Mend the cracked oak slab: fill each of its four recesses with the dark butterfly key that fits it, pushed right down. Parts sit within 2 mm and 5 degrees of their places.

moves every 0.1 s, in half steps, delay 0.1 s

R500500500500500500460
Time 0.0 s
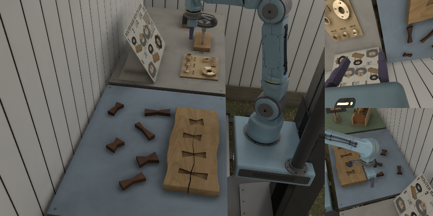C540 R535671576500600500487500401072e602614530

R494504496
R481512491
R465524482500494500500
R450534473500488500500
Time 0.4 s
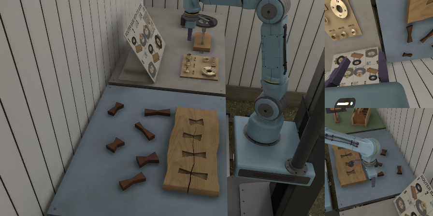C540 R534672575500600500487500401072e601615530

R438542467500482500500
R430546464500472500500
R426550460500466500500
R426550460500464500500
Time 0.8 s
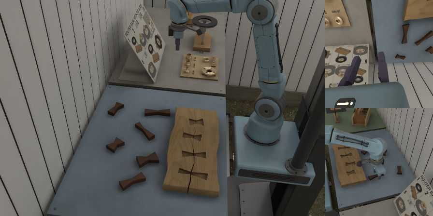C540 R519682567501600500505500400036e593617533

R426550462500464502500
R426550462500464502500
R426548462500464500500
R426548460500464500500
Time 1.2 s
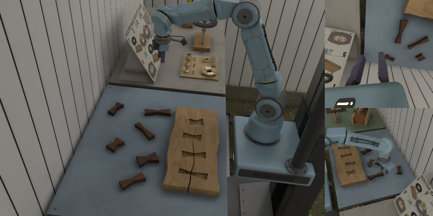C540 R504692560500600500529500404032e580622536

R428550462500464502500
R428550462500464502500
R426550462500464500500
R426550462500464500500
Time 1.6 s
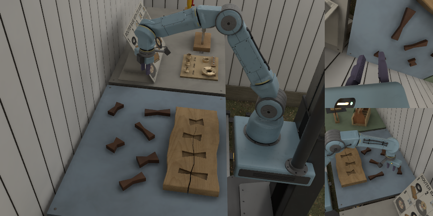C540 R488702551500600501554500416032e565631538

R428550462500464500500
R430552462498464500500
R430556462498464502500
R430558464500466502500
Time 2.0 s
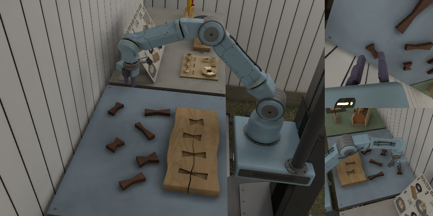C540 R469715542501600500578499437032e550643538

R436558467500472500500
R446560471500480500500
R463550482500490502500
R479538491500496502500
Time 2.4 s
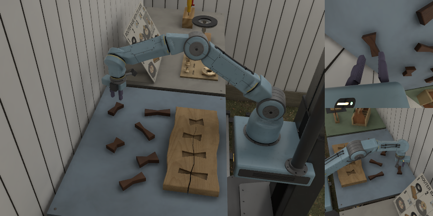C540 R457728535501600500588499453032e537658535

R492522496
R498510498
hold
R500502502
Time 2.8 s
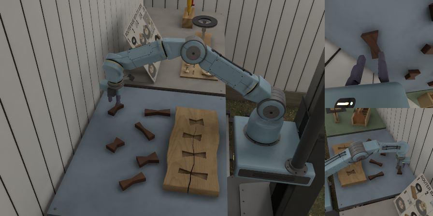C540 R455732534500600500589500454032e534662535

hold
R500500500
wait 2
R500502500
R500516502
R500532504500502498500
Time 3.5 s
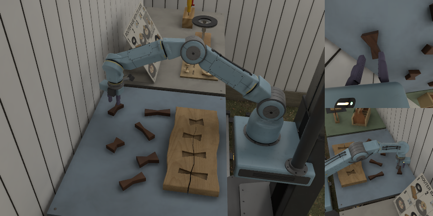C540 R455733534500600500589500454032e534662535

R500536504
R500532502
R500520500
R500510500500500502468
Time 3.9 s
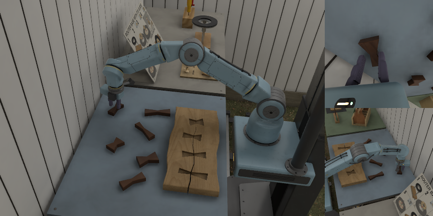C540 R455739535501600500588499453032e532665536

R500504500
R498500500
hold
hold
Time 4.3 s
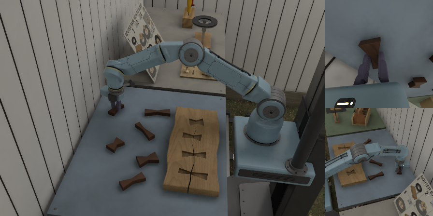C540 R454741535500600500588500453019e532665536

hold
hold
hold
R500484500
R502466500
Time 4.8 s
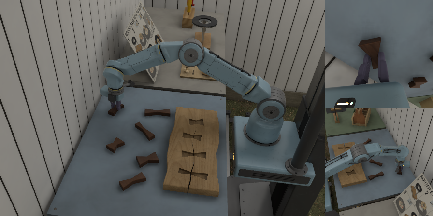C540 R454741535500600500588500453018e532665536

R508444496500502500500
R519432489500506498500
R547440471500518498500
R572456456502530500500
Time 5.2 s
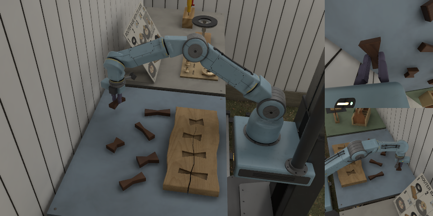C540 R456730534500600500587500451018e535659534

R587474447502540500500
R593494445500544500500
R595502445500546498500
R595500443500546498500
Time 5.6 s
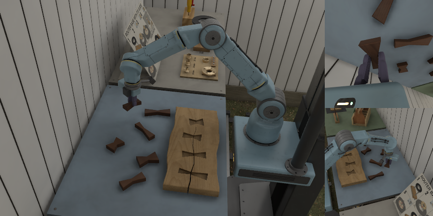C540 R477724522500600500567500426018e549642529

R593502443500546500500
R595502445500548500500
R595500443500546498500
R595500443500546498500
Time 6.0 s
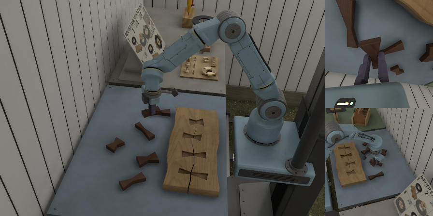C540 R495725510500600500541500409018e563630521

R593500443500546500500
R593500445500546500500
R593502443500546498500
R589502445500544498500
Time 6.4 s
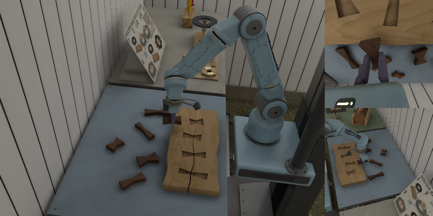C540 R518725496500600500502500400018e577622513

R582510452500532500500
R568518460500520500500
R543524474500510498500
R519524487500504498500
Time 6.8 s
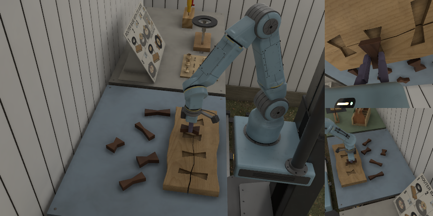C540 R535728486500600500480500402018e587618508

R506518496
R502508500
hold
R500500500
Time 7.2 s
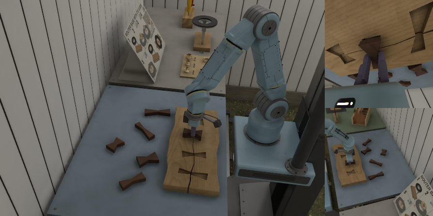C540 R536731485501600500479500402018e585619507

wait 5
R500502500
R500504500500500502500
R500508500
R500510500
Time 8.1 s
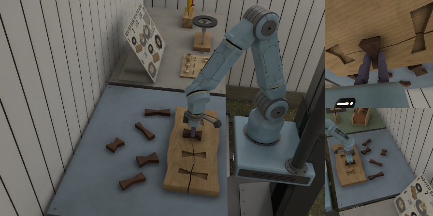C540 R536731485500600500480500402018e585619507

R498510500
R500510500
R500512500
R500514500
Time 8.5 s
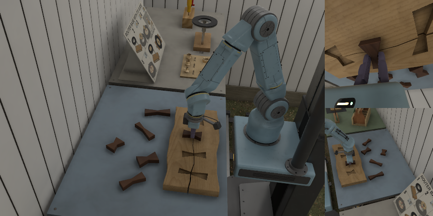C540 R536733485500600500480500402018e584619506

R502516500
R502520500
R502522500
R502524500
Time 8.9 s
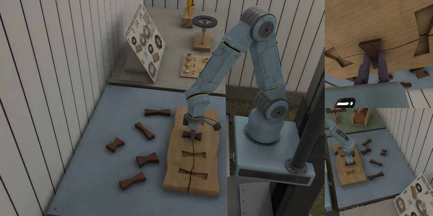C540 R536735485499600500480500402018e583620506

R500500500500500500500
hold
hold
hold
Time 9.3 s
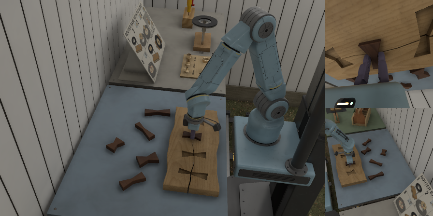C540 R536735485499600500480500402018e583620506

hold
hold
R500498500500500498510
R502498500500500498509
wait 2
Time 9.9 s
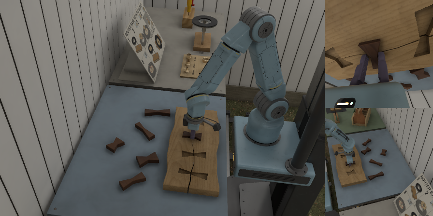C540 R536735485500600500480500402028e582620506

hold
R500500500
R500496498
R498484498
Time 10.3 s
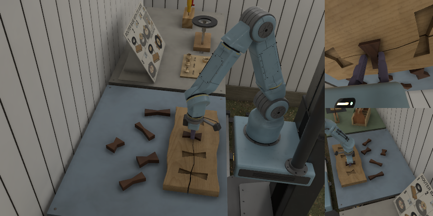C540 R536735485500600500480500402027e582620506

R494470500
R472466507500504500500
R449468515500512500500
R431482520500522500500
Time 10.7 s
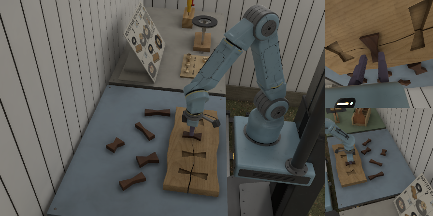C540 R534729485500600500478500402027e585619507

R421494522500532500500
R415502525500536500500
R413504527500534500500
R413502525500534502500
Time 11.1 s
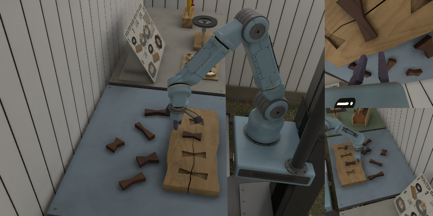C540 R519727490500600501461501408027e576623507

R417504522500534502500
R419504524500536500500
R417506524500534500500
R423512522500530502500
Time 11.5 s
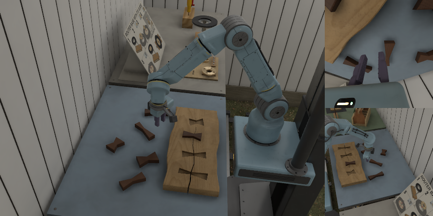C540 R498728496500600501435501424027e564629506

R435520519500524502500
R457524512500514500500
R476524507
R492516502
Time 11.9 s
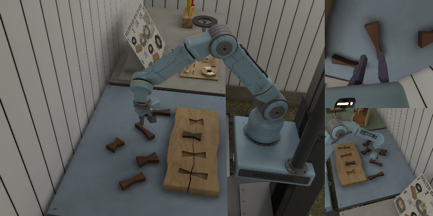C540 R484731500500600501423501436027e554637506

hold
R502502500
hold
hold
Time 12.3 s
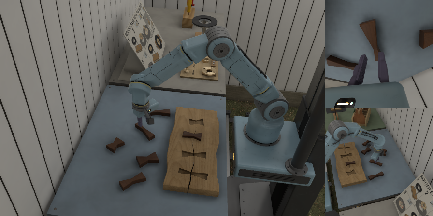C540 R483734501500600501423500436027e552639506

hold
hold
R500516500
R500530500
R500534500
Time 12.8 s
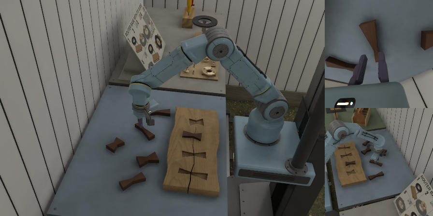C540 R484736501500600501423501436027e552639506

R500528500
R500518500
R500508500500500500472
R502502502
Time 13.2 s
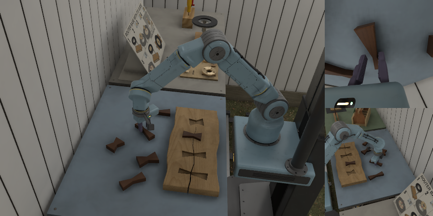C540 R484741501500600501423501436027e549642506

hold
hold
hold
hold
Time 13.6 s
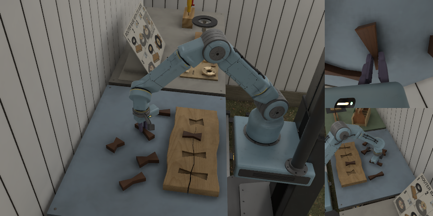C540 R484741501500600501423500436012e549642506

hold
R500486500
R502468500
R506448494500498500500
R511436483500496500500
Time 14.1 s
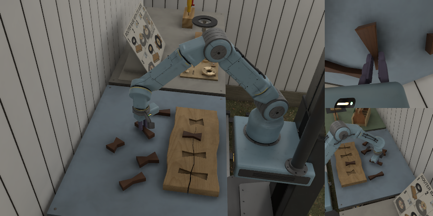C540 R484738501500600501423500436012e551640506

R530438462500490500500
R547452441500482500500
R558476425500478500500
R562494419500476500500
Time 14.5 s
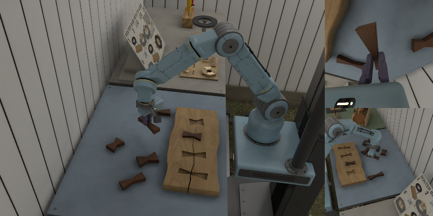C540 R490725493499600501428500430012e560633504

R564500417500474498500
R564500419500474498500
R564502417500474500500
R564502417500474500500
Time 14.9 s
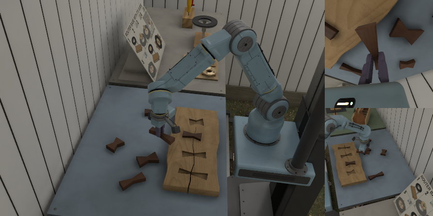C540 R502725477500600501441500419012e568629498

R564502419498474500500
R566502416498474500500
R566502416500474500500
R562504419500476500500
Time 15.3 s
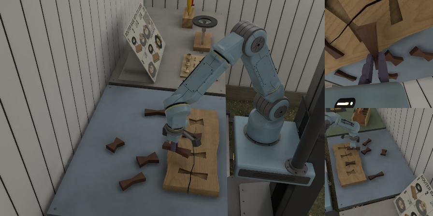C540 R518725456499600500460500408012e574627492

R554510429500482500500
R543520444500488498500
R528526464500492498500
R513526483
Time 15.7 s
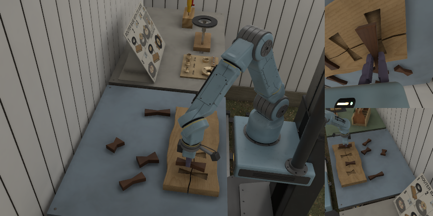C540 R530728441500600500474500403012e577627485

R502516496
R500508500
hold
hold
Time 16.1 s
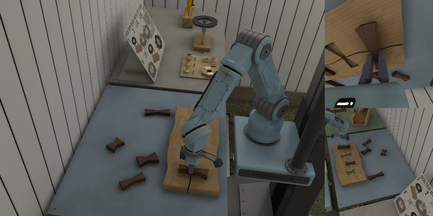C540 R531731438500600500475500403012e576629483

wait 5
R500502500
R500504500500500502500
R500506500
R500506500
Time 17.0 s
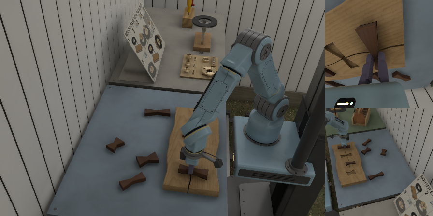C540 R531732438499600500475500403012e576629483

R500510500
R500512500
R500512500
R500516500
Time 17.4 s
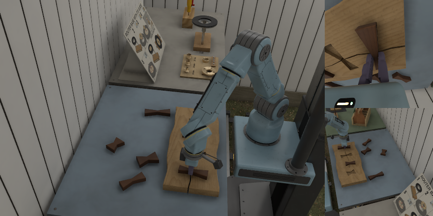C540 R531734438499600500475500403012e575629482

R500518500
R500522500
R500500500
hold
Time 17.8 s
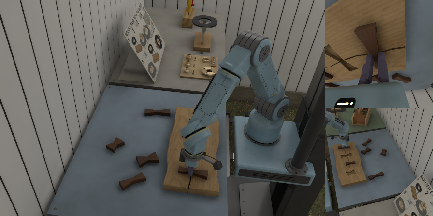C540 R531735438499600500475500403012e575630482

hold
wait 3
R502490500500500502500
R500484500500500506500
R500480500501500510500
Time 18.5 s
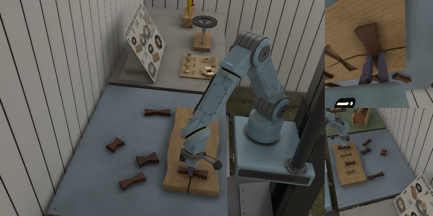C540 R531735438499600500475500403012e575630482

R500484500503500510500
R500494500502500506500
R500502500
hold
